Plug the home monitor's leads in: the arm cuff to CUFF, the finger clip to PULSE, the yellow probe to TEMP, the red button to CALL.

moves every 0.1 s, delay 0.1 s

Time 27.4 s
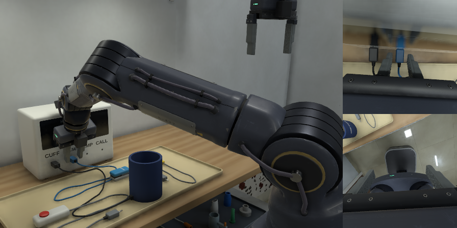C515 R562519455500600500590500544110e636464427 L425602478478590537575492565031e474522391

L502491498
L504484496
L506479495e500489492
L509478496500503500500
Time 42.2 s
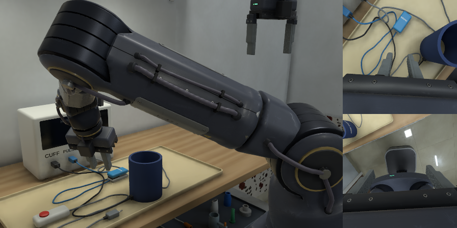C515 R562519455500600500590500544110e636464427 L455593442511590542596501472031e473509352

L520506451500533499500
L518508455500530499500
L513511465500523499500
L509514476500516499500
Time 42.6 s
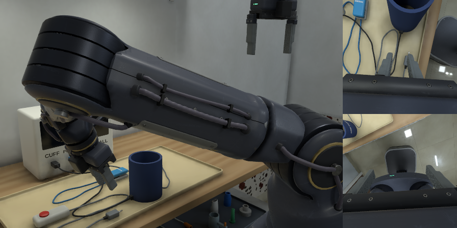C515 R562519454500600500590500544110e636464427 L463596423529590533574500432031e474514338

L506513487
L503510495500503500500
L501505499
hold
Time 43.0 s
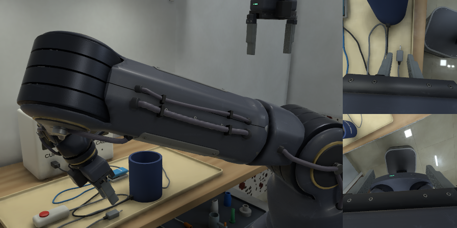C515 R562519455500600500590500544110e636464427 L465602418533590530566500425031e474518335

hold
hold
L501502499499499500500
L501506499
L501511499e496511501
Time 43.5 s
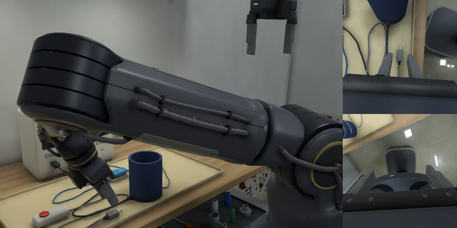C515 R562519455500600500590500544110e636464427 L465603418533590529566500425031e473519335

L501514500
L501516500
L502515500
L502512499
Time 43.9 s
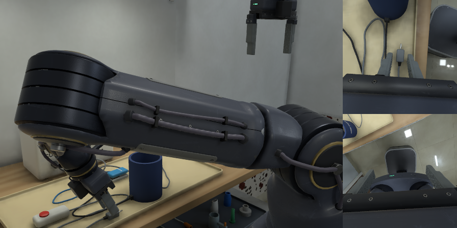C515 R562519455500600500590500544110e636464427 L465610418533590529566500425031e471523335

L501508499
L501504500
hold
hold
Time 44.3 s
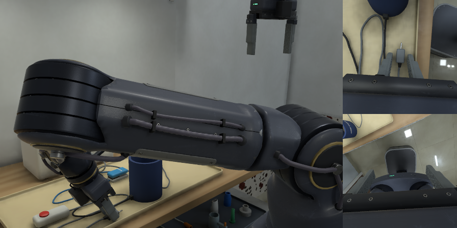C515 R562519455500600500590500544110e636464427 L465612418533590529566500425031e471525336

L501499499499500500469
hold
hold
hold
hold
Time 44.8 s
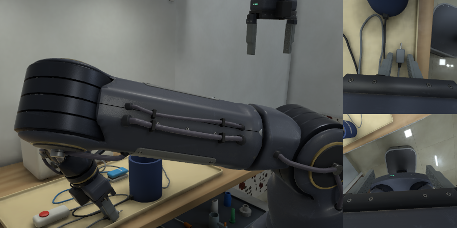C515 R562519455500600500590500544110e636464427 L465612418533590528566499425023e471525336

hold
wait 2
L501494500
L501489500
L501481499
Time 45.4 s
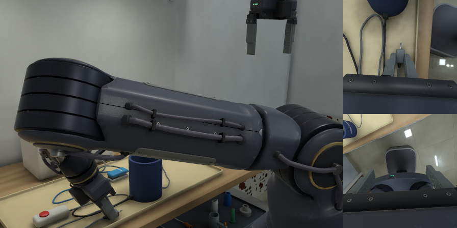C515 R562519455500600500590500544110e636464427 L465612418533590528566499425017e471524336

L501475500501499500500
L498472505500496500500
L494475511500493500500
L487481521500487500500
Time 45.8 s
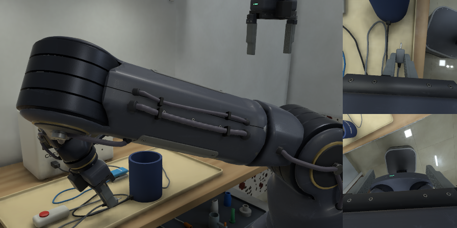C515 R562519454500600500590500544110e636464427 L464601420532590530569499428017e473517336

L481488530500480501500e497497516
L478493538501475501500
L479496542501473501500
L482497544500472501500
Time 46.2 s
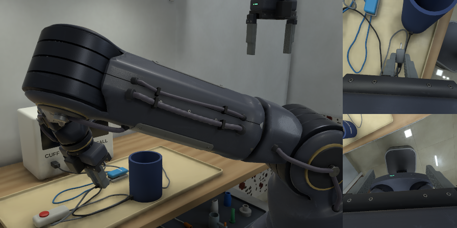C515 R562519455500600500590500544110e636464427 L455597433521590538588499452017e472515345

L486497545500471501500
L490497544500471501500
L493497543501472501500
L495497544501471501500e507489543
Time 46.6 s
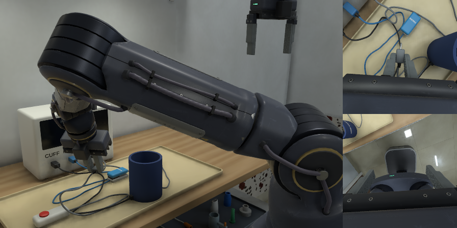C515 R562519455500600500590500544110e636464427 L450597449506590542599499486017e472512357

L496497542500471501500e510490546
L500497544500471500500
L504497544500471501500
L510498543500472501500
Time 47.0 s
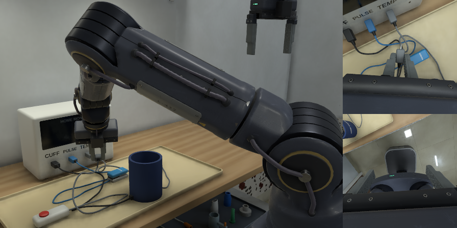C515 R562519455500600500590500544110e636464427 L447596471486590541594500533017e478507383

L513499540500473501500
L512503533500478501500
L508507527500483501500
L503511518500490500500
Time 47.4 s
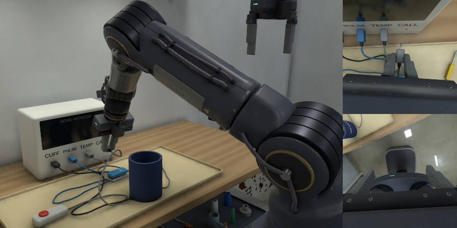C515 R563519455500600500590500544110e636464427 L451596485473590534579501562017e485506398

L500514511500495500500
L498512504
L499508502
hold
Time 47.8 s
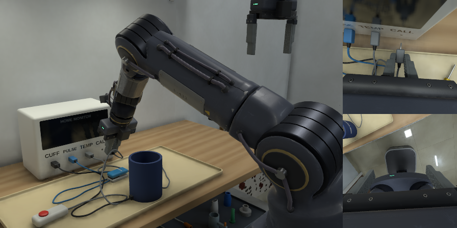C515 R562519455500600500590500544110e636464427 L451602491469590531572501569017e488511406

hold
hold
L499498500
L497498502500500499500
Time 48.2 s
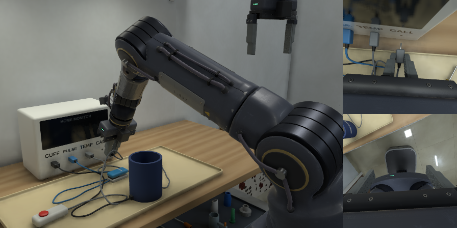C515 R563519455500600500590500544110e636464427 L451603491469590531572501569017e488512407

L495499504
L495499505
L496499505
L496499505501500500500
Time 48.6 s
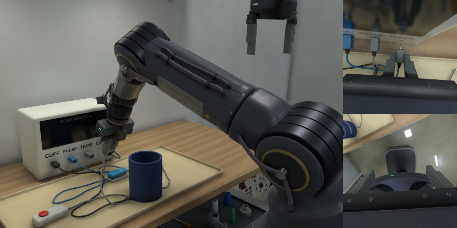C515 R562519455500600500590500544110e636464427 L449603493470590531572500569017e487515407

L496499504
L497499503
L498499502
hold
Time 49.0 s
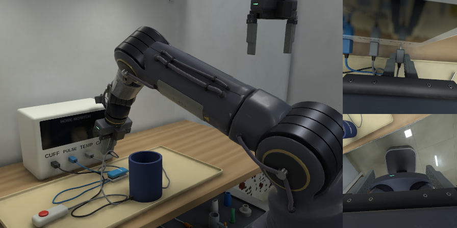C515 R563519454500600500590500544110e636464427 L447603495471590531572500569017e487517409

hold
L496499504501500501500
L494499506501500502500
L494499506
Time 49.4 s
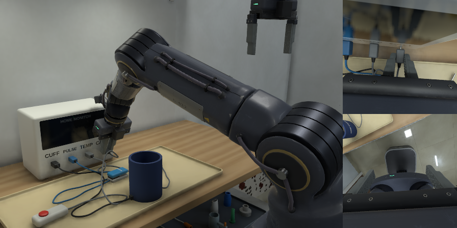C515 R563519455500600500590500544110e636464427 L447603496471590531572500569017e487518409

L493499507
hold
L496499504
hold
hold
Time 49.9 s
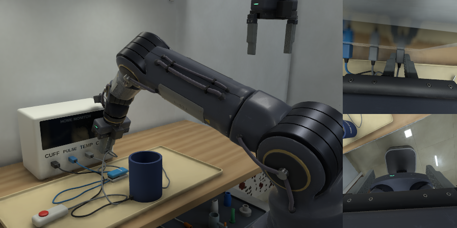C515 R563519454500600500590500544110e636464427 L446603497470591531572500569017e487520410

L498499501
L501499498501500500500
hold
hold
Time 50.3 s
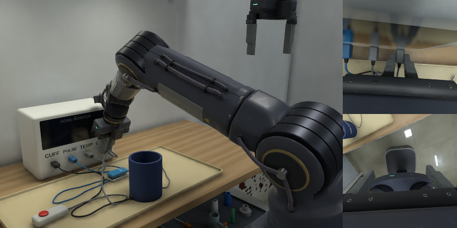C515 R562519455500600500590500544110e636464427 L446603497471590531573500569017e487519410

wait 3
L501498498
hold
hold
L501498498500499500514
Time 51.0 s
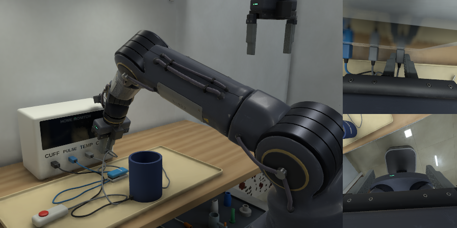C515 R562519455500600500590500544110e636464427 L446603497471590532573500569017e487518410

L500498499
hold
hold
hold
hold
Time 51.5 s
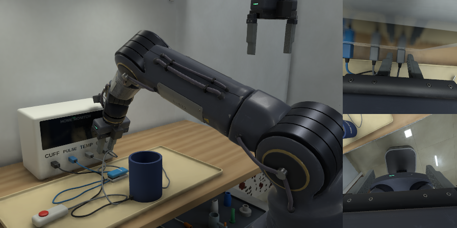C515 R563519455500600500590500544110e636464427 L445602496471590531572500569031e487518410

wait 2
L501499499
hold
L502496498e498501498
L503491497
L504484496
L505478495
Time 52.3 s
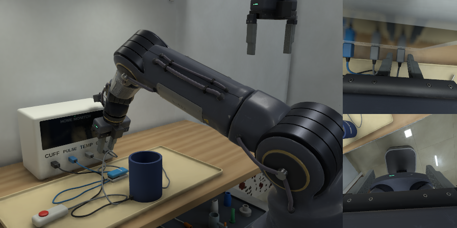C515 R562519455500600500590500544110e636465427 L446601496470590531572500569031e486518409

L509472491499500499500
L513469486497501498540
L520465479494501495540
L526462472492501493540
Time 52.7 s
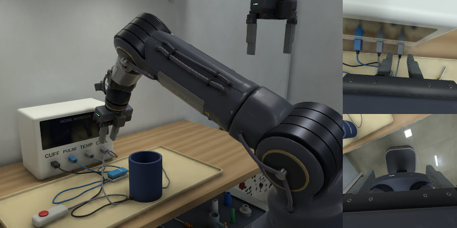C515 R562519455500600500590500544110e636465427 L450589491473592529573500569031e488506402

L530460467490501491540
L533460464489501490540e505475479
L533462465489501490540e505479481
L529465468490501491535e506482484
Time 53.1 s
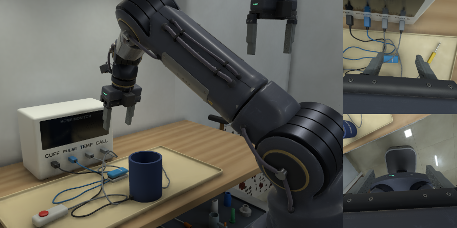C515 R563519455500600500590500544110e636464427 L461574479483597518573500568075e490497395

L522474476492500493500e505488490
L515482484494500495500
L508491492
hold
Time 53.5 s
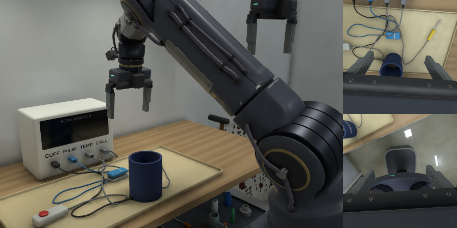C515 R563519455500600500590500544110e636464427 L470563469493600507574500567110e492491390

hold
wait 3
L501500500
hold
hold
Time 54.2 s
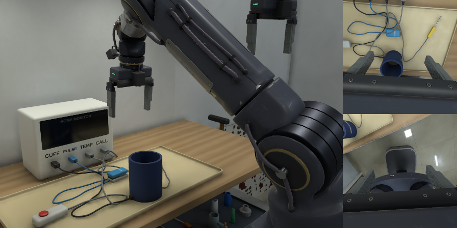C515 R563519455500600500590500544110e636464427 L471562469494600506574500567110e493490390

hold
hold
hold
hold
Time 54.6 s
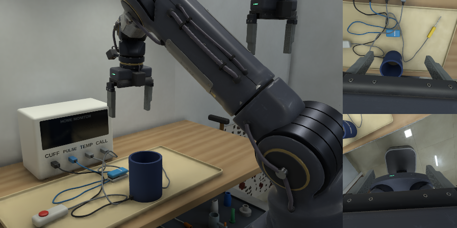C515 R563519455500600500590500544110e636464427 L471562469494600506574500567110e493491390

hold
hold
hold
hold
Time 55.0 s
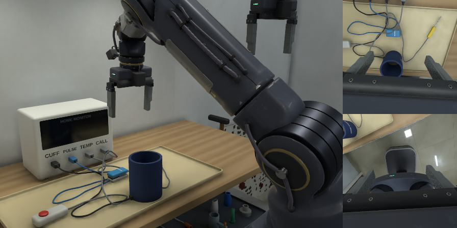C515 R563519455500600500590500544110e636464427 L471562469494600506574500567110e493491390

done
